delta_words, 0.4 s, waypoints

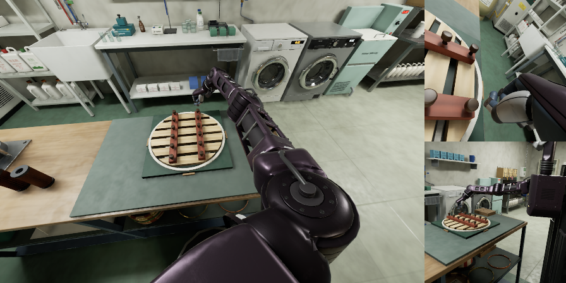R -69 477 624, 0 100 1, -90 0 43, 0, tips 29 55 85, 17 35 53, 5 34 54, -8 32 50, -19 32 46. Base. Head -38 52. Camera 564, 0 78 62, 100 0 0

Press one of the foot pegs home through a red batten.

R right 7 near 55 tipaway 0t500500500i500500500m500500500r500500500l500500500 B500500500
